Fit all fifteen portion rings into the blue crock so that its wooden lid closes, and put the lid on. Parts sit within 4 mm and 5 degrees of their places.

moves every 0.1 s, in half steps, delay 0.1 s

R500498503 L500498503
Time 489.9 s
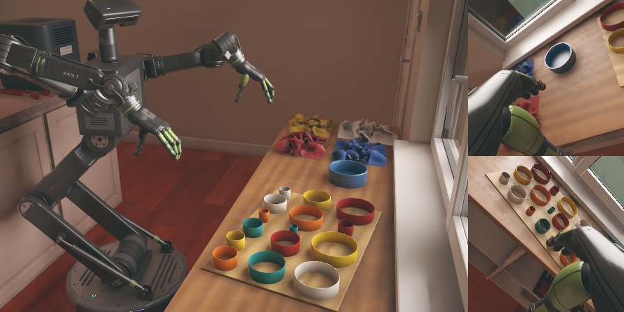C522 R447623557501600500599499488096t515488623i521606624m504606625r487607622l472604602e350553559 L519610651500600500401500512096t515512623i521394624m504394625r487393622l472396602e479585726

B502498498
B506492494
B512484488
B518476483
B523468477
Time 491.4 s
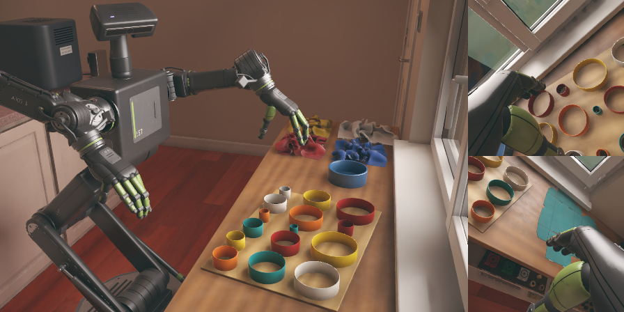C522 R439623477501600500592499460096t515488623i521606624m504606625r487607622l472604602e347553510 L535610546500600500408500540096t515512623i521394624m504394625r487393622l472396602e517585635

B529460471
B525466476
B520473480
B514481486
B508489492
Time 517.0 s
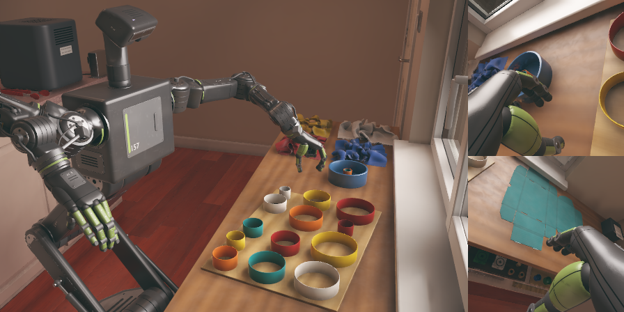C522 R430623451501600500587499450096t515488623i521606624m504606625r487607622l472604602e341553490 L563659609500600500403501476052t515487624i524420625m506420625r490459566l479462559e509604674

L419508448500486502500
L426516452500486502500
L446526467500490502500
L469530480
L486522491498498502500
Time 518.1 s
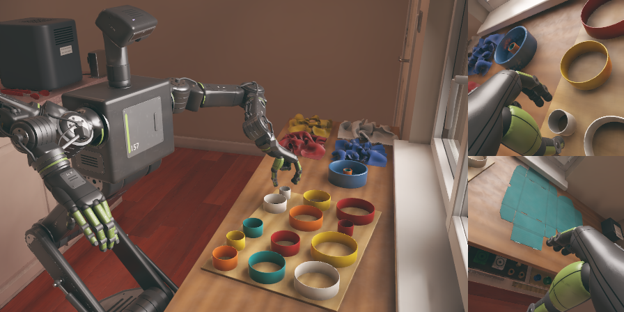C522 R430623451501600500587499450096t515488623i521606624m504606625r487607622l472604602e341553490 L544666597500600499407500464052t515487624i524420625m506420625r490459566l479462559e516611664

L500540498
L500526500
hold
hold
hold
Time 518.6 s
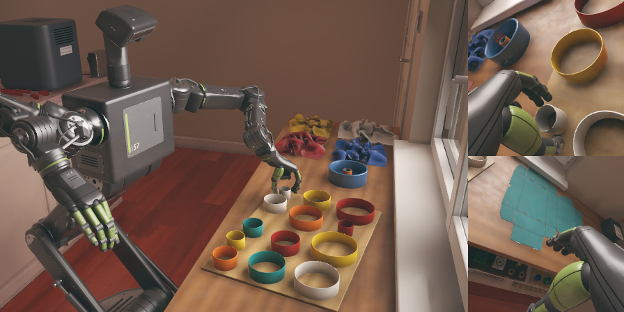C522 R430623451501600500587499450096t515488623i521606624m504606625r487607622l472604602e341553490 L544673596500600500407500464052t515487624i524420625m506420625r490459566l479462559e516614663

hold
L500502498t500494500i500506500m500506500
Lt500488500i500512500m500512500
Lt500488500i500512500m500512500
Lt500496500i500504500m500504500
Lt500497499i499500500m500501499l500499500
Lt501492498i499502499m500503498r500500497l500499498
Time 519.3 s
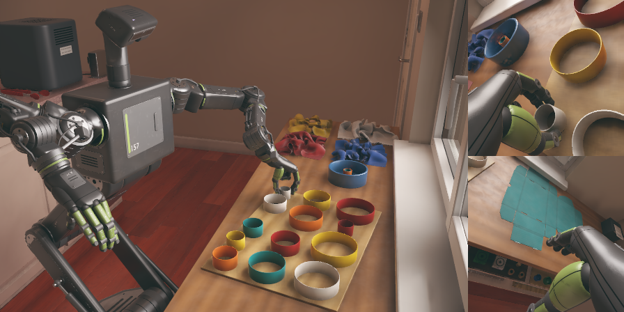C522 R430623451501600500587499450096t515488623i521606624m504606625r487607622l472604602e341553490 L544674596500600500407500464033t515478625i524430625m506429625r490459566l479462559e516614663

Lt501489497i499504499m500504498l501500497
L502496500t500491498m500505499r500500497l501500497
L500478500t500491498i500505499m500506499r500500497l501500498e502488500
L502458502r500500497l500500498e503476503
L512440508500502500500l500500498
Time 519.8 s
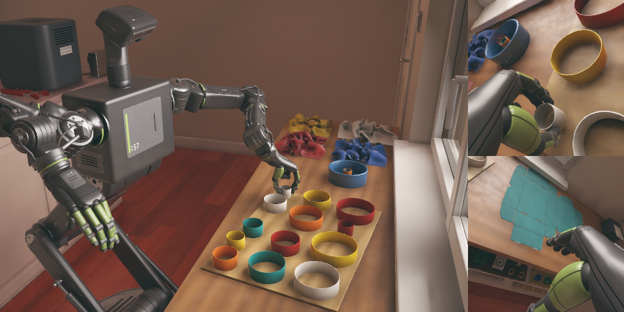C522 R430623451501600500587499450096t515488623i521606624m504606625r487607622l472604602e341553490 L544672596500600499407500465031t515476624i524430625m507429625r490459562l479461556e516613663

L526432517502506500500r500500497l500500498
L552446532500510500500
L576470547500512500500r500499497l500499498
L587488555500514500500
L589498555500516500500
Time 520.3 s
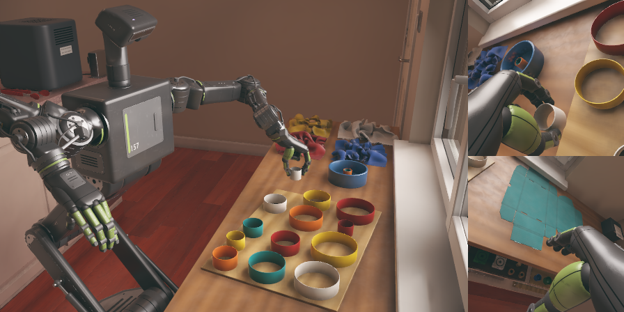C522 R430623450501600500587499450096t515488623i521606624m504606625r487607622l472604602e341553490 L555658603500600500404500471031t515476624i524430625m507429625r490459558l479461553e512605670

L590500557500516500500r499499499l500499499
L590500557500516500500
L589500555500516498500
L589500555500516498500r500499499l500499499
L589502555500516498500
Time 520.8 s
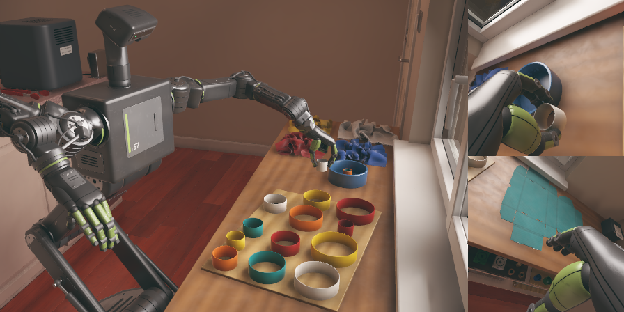C522 R430623451501600500587499450096t515488623i521606624m504606625r487607622l472604602e341553490 L579658619499600500401499486031t515476624i524430625m507429625r490458557l478459551e508603675

L587502553500516498500
L577504547500514498500e517500482
L566508539500512498500e518500480
L544516525
L523524511500504500500
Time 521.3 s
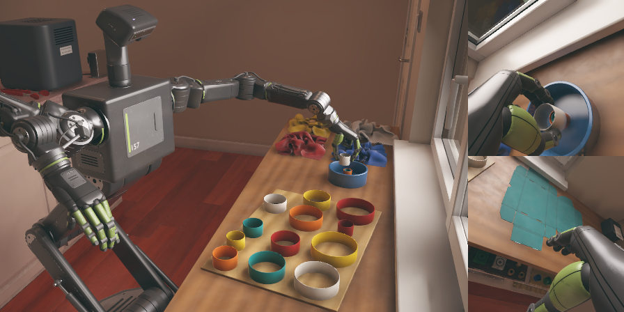C522 R430623451501600500587499450096t515488623i521606624m504606625r487607622l472604602e341553490 L601658633500600500400500500031t515476624i524430625m507429625r490457556l478458551e511604671

L509516504
hold
hold
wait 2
L500500498
L499500496
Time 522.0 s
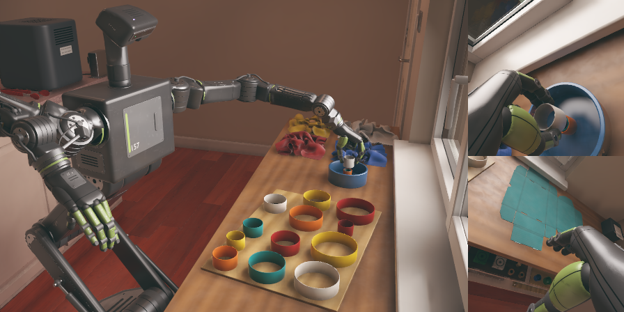C522 R430623451501600500587499450096t515488623i521606624m504606625r487607622l472604602e341553490 L604662634500600500400500501031t515476624i524430625m507429625r490457556l478458551e513605670

hold
L498498498
hold
hold
L498506498502500498500
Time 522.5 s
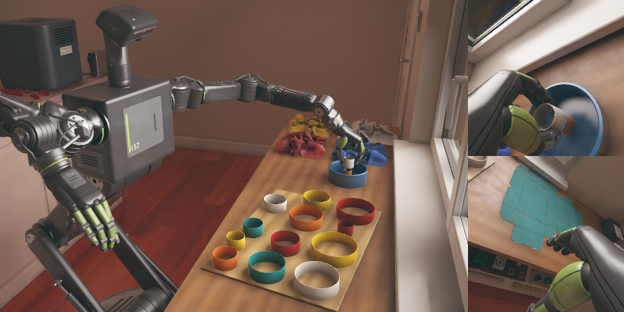C522 R430623451501600500587499450096t515488623i521606624m504606625r487607622l472604602e341553490 L604662634500600500400500501031t515476624i524430625m507429625r490457556l478458551e513605670

L498514498501500496500
L498522500502500498500
L498524500
L500524498
L500526500
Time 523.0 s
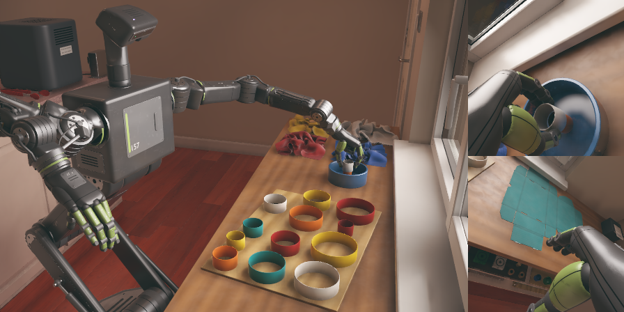C522 R430623451501600500587499450096t515488623i521606624m504606625r487607622l472604602e341553490 L604666634501600501400501501031t515476624i524430625m507429625r490457556l478458551e512606670

L500526500
L500524498
L500518500
L500512500
hold
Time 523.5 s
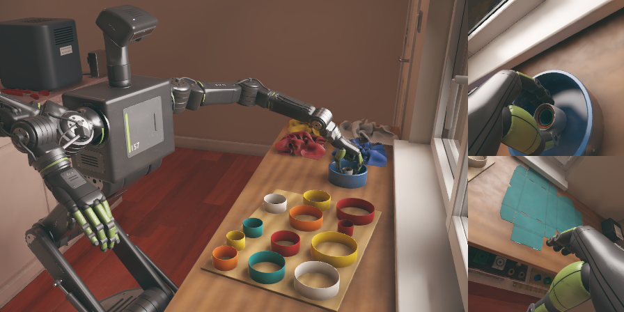C522 R430623451501600500587499450096t515488623i521606624m504606625r487607622l472604602e341553490 L604673634501600501400501501031t515476624i524430625m507429625r490457556l478458551e513608669

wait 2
Lt500495499i500502500m500503499
L500496498t500499500i500500501m500501500
Lt500502500i500498500m500498500
L500494500t500504500i500496500m500496500
L500478500t500511500i500489499m500489500r500501502l500501501
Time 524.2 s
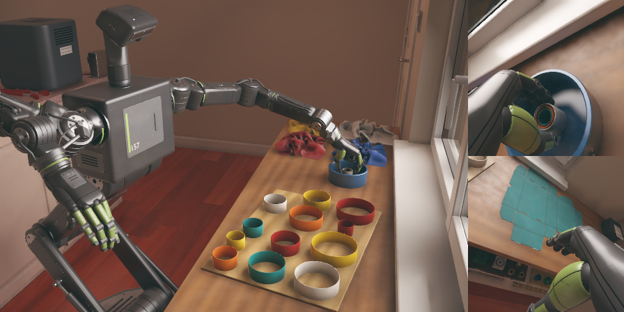C522 R430623451501600500587499450096t515488623i521606624m504606625r487607622l472604602e341553490 L604674634501600501400501501033t515478624i524429626m507428625r490457556l478458551e513609669

L499458496t500512500i500488500m500488500r500503503l501502505
L497442484m500492500r500502506l500501504
L491436467500504500500r500501504l501502504
L485452438500506500500l500501504
L479476412500508500500r500500502l501501504e520494477
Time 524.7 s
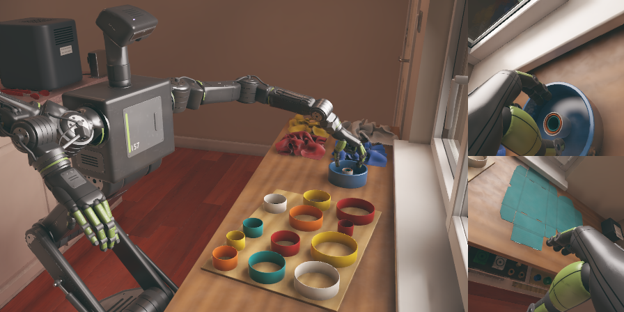C522 R430623451501600500587499450096t515488623i521606624m504606625r487607622l472604602e341553490 L603663631502600501400502503058t515490624i524417625m507416625r490460561l478460555e513606670

L477490401500510502500r500500502
L476496399500510502500r500500502
L477500401500510500500r500500502l500500501
L477500401500510500500r500500502
L474498399500510500500r500500502
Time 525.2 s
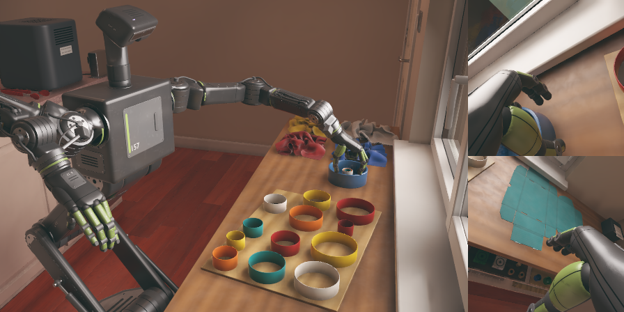C522 R430623451501600500587499450096t515488623i521606624m504606625r487607622l472604602e341553490 L597660605501600501401501511059t515491624i524417625m507416625r490460564l479461559e518606662

L476496399500510500500
L477498401498510502500e525500446
L477498401498510502500
L475498401500510500500
L475498403500510500500
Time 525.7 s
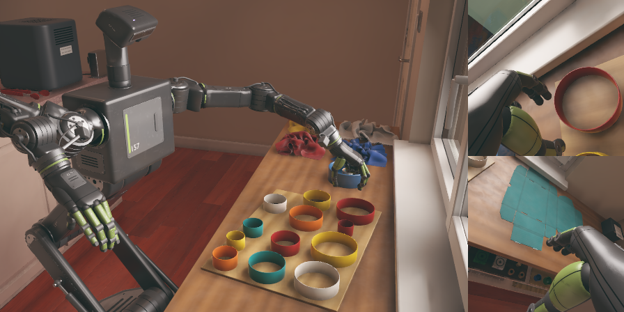C522 R430623450501600500587499450096t515488623i521606624m504606625r487607622l472604602e341553490 L591659577500600500402500521059t515491624i524417625m507416625r490460566l479461559e526608647

L477500403500510500500
L477500403500510500500
L476504405498508500500e509502428
L478510415498508500500
L485520438500506500500
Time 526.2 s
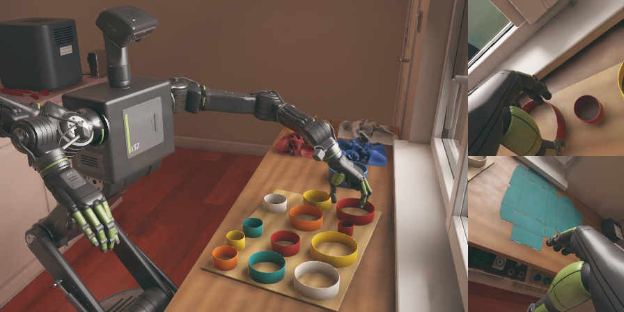C522 R430623450501600500587499450096t515488623i521606624m504606625r487607622l472604602e341553490 L584660549500600500404500529059t515491624i524417625m507416625r490460566l479461559e530610627

L490528463500504500500
L495520487
hold
hold
hold
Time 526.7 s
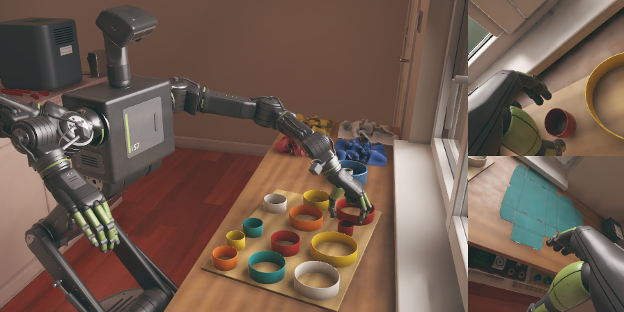C522 R430623450501600500587499450096t515488623i521606624m504606625r487607622l472604602e341553490 L582665539500600500405499533059t515491624i524417625m507416625r490460566l479461559e530612619

hold
hold
L500498502
L501498504
hold
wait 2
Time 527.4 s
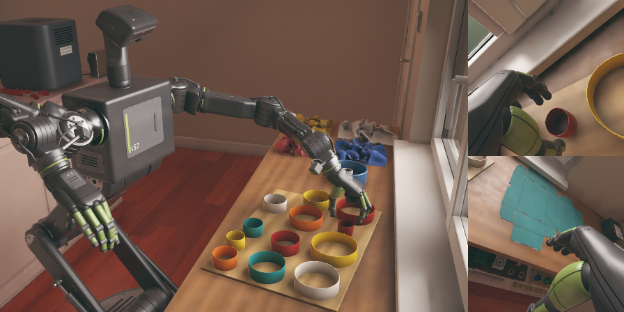C522 R430623450501600500587499450096t515488623i521606624m504606625r487607622l472604602e341553490 L582665540500600500405500533059t515491624i524417625m507416625r490460566l479461559e530612619

L500510502
L500526502
L500536502
L500536502
L500522502
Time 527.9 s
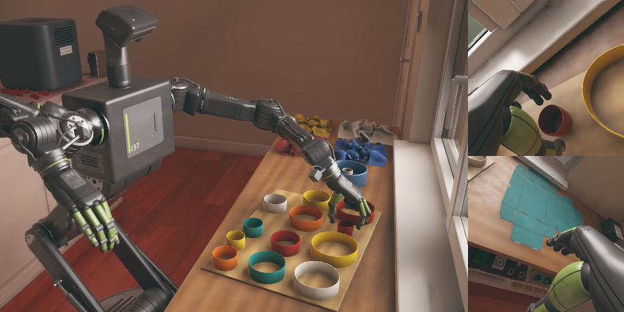C522 R430623450501600500587499450096t515488623i521606624m504606625r487607622l472604602e341553490 L582671540500600500405499533059t515491624i524417625m507416625r490460566l479461559e529615619

hold
hold
hold
L500500502t500487500i500512500m500512500
L501500504
Lt500488500i499512500m500512500
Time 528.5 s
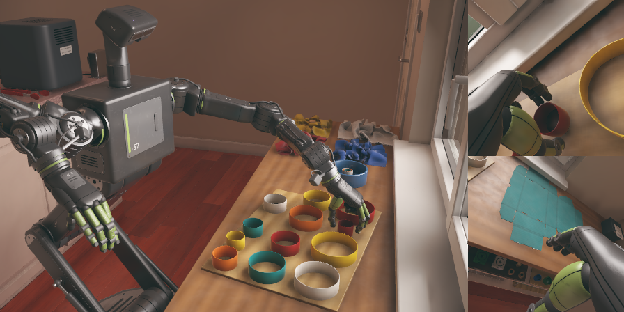C522 R430623450501600500587499450096t515488623i521606624m504606625r487607622l472604602e341553490 L582673540500600500405500533047t515485624i524422625m507422625r490460566l479461559e529616618

Lt500499500i499500500m500500499
Lt500495499i499501499m499501498r500500498l500500499
Lt501490498i499502499m499503498r500500497l501500497
Li500504499
L498496502t501490498i500506499m500506499r500500497l501499497
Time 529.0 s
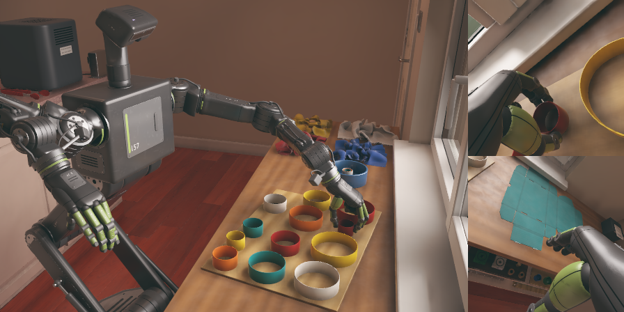C522 R430623450501600500587499450096t515488623i521606624m504606625r487607622l472604602e341553490 L582673540500600500405500533039t515480624i523426625m506426624r490460564l479461558e529617618

L498478502r500500497l501499497
L501456504t500490499
L503436516r500500497l500500498e507468515
L507428531500498500500l500500498e506462529
L513446563500494500500r500499497l500500498e503472551
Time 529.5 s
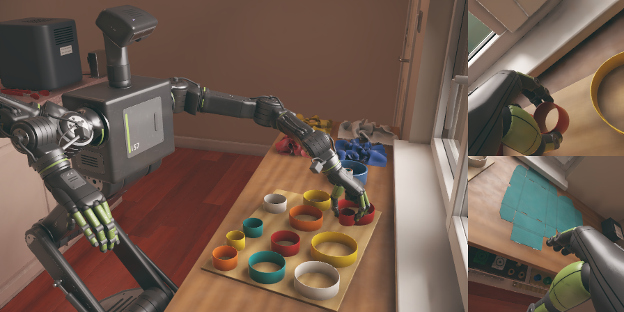C522 R430623450501600500587499450096t515488623i521606624m504606625r487607622l472604602e341553490 L583663542500600500405500532038t515480624i524427625m506426625r490460560l479460554e530613621

L522470592500490500500e497482570
L524488605500490500500
L524496605500490500500m500505499r499499499l500499499
L524500603500490502500
L524498603500490500500
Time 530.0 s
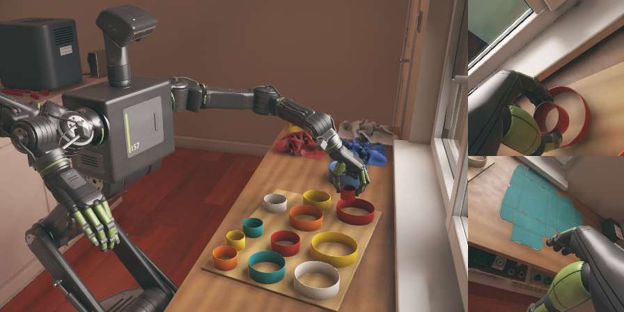C522 R430623450501600500587499450096t515488623i521606624m504606625r487607622l472604602e341553490 L589657568500600500403500524038t515480624i524427625m506426625r490459557l479460552e528608639

L524498603500490500500r500499499l500499499
L524500605500490500500
L524498603500490500500e475486556
L524500601500490502500
L526498601500490500500
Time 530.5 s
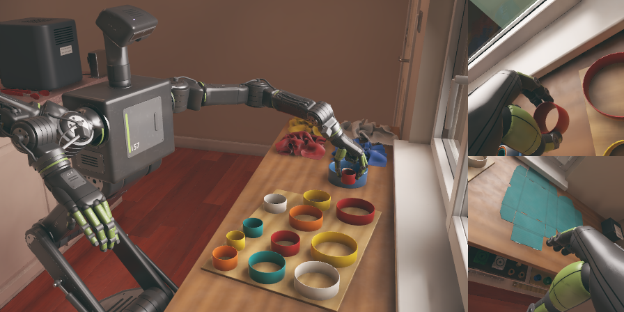C522 R430623451501600500587499450096t515488623i521606624m504606625r487607622l472604602e341553490 L595657596500600500401500514038t515480624i524427625m506426625r490458556l478458551e521607656

L524500603500490500500
L524498603500490500500
L524500601500490500500
L521502590500490500500
L518506576500492500500
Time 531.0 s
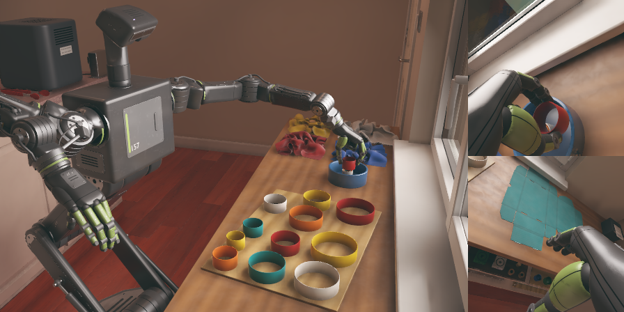C522 R430623451501600500587499450096t515488623i521606624m504606625r487607622l472604602e341553490 L602658625500600500400500505038t515480624i524427625m506426625r490458556l478458551e515605667

L512514548
L508520527502496500500
L502514510
hold
hold
